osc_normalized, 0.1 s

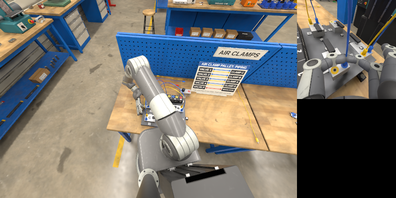R 419 62 94, -76 -52 -39, -59 80 10, 0, tips 0 -12 156, 30 102 173, 0 6 158, -30 111 168. Base. Camera 6 143 889, 51 -10 -85, -19 -98 0

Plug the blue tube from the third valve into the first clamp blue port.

[0.000, 0.000, 0.010, 0.000, 0.000, 0.000, 0.66, 0.000, -0.027, 0.009, 0.000, 0.031, -0.023, 0.000, 0.037, 0.009, 0.000, 0.000, 0.000, 0.000, 0.000, 0.000]
